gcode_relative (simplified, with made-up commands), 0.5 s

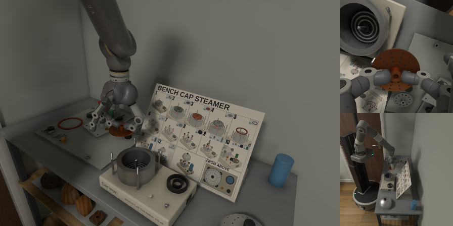R 496 78 963, 0 0 -100, -65 76 0, 14, tips 0 -21 157, 30 94 177, 0 17 159, -30 94 176. Base. Camera 282 -511 1342, 51 73 -45, 84 -54 7

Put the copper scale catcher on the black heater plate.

G91 G1 X2.3 Y-94.6 Z-11.1 A-0.2 B0.1 C-8.9 S0.2
